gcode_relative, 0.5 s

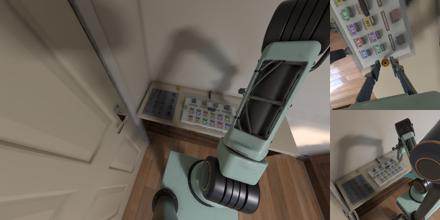R 466 -202 93, 0 0 -100, 100 -6 0, 35. Base. Camera -13 154 703, 52 15 -84, 28 -96 0

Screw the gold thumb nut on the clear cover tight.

G91 G1 X0.1 Y-0.6 Z-0.5 A0.4 B-0.1 C60.4 S35.5
